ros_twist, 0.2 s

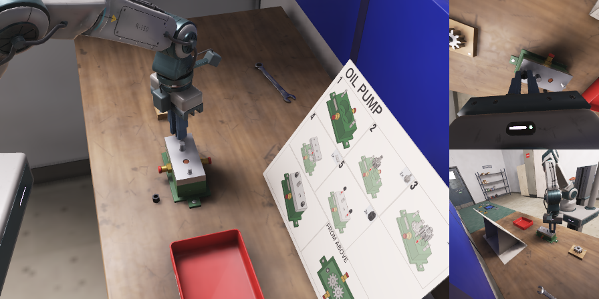R 493 218 80, -1 -1 -100, 62 -79 0, 12. Camera 551 -626 830, 3 72 -69, 100 -4 1

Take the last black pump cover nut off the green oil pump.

twist: {linear: {x: -0.014, y: -0.001, z: 0.039}, angular: {x: -0.03, y: -0.03, z: -0.87}}
gripper: {position: 0.000}
